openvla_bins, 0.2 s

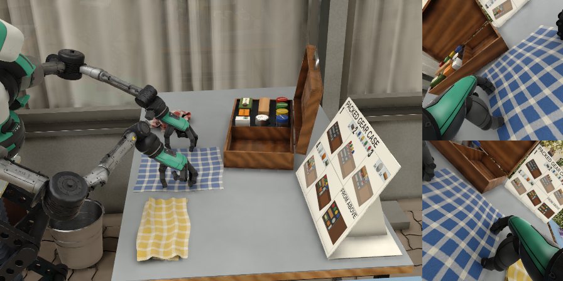R -106 133 1629, 4 88 47, 100 -8 6, 64, tips 15 7 124, 24 86 125, 7 86 125, -10 40 66, -21 39 60. L -110 26 1839, 3 88 46, -100 3 0, 63, tips 15 -8 125, 24 -86 125, 7 -86 125, -10 -40 66, -21 -39 60. Base. Camera 1702, -3 -89 -46

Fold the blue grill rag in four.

128 130 129 128 128 128 170 128 128 128 128 128 128 128 128 128 128 128 128 128 128 128 128 130 129 128 128 128 167 128 128 128 128 128 128 128 128 128 128 128 128 128 128 128 128 128 128
